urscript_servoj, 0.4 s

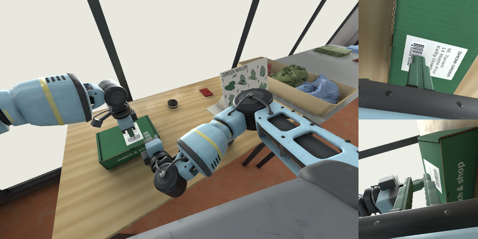R joints 107 13 -115 122 -6 -94 20, 486 26 139, 94 26 -24, -23 -6 -97, 20. L joints 124 20 -110 84 101 -74 -14, 551 96 109, 0 0 -100, 97 26 0, 0. Torso joints 420. Base. Head -15 46. Camera 184 -22 529, 67 -19 -72, -27 -96 0
servoj([1.8759, 0.2344, -2.0148, 2.1344, -0.1045, -1.6324, 0.3521]) # right
rq_move(208) # right
servoj([2.1702, 0.3518, -1.9214, 1.4605, 1.7569, -1.2988, -0.2501]) # left
rq_move(255) # left
set_torso([0.420])
set_base([0.000, 0.000, 0.0000])
set_head([-0.2691, 0.7992])

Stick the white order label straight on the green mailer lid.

servoj([1.8767, 0.2348, -2.0145, 2.1340, -0.1042, -1.6317, 0.3519]) # right
servoj([2.1383, 0.3490, -1.9306, 1.4686, 1.7305, -1.2746, -0.2335]) # left
